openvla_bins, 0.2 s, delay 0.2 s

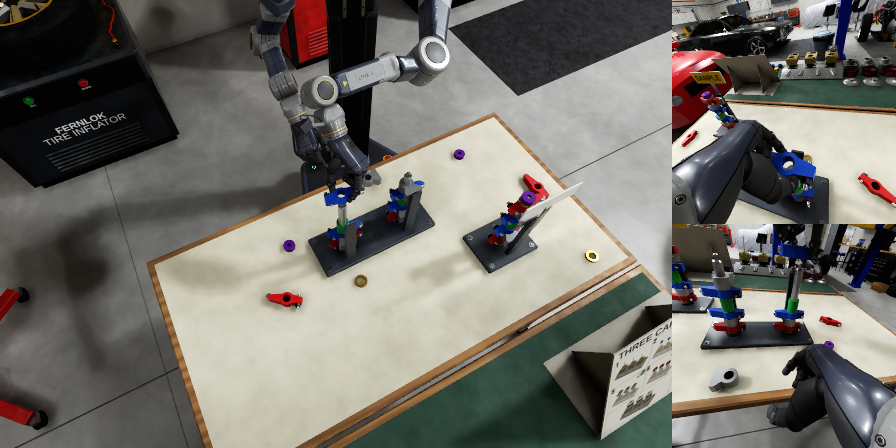R -30 -200 1252, 49 43 76, 1 87 -50, 33, tips 15 14 124, 15 80 125, 6 43 74, -10 40 66, -21 39 60. L 15 -72 996, -20 78 60, -87 -41 25, 18, tips 15 -23 124, 16 -68 125, 7 -45 62, -10 -42 56, -22 -41 51. Base. Camera 1094, -2 -49 -87

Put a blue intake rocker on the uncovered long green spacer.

128 128 128 128 128 128 87 128 128 128 128 128 128 128 128 128 128 128 128 128 128 128 128 128 128 128 128 128 9 129 129 128 128 128 128 128 128 128 128 127 127 128 128 128 128 128 128
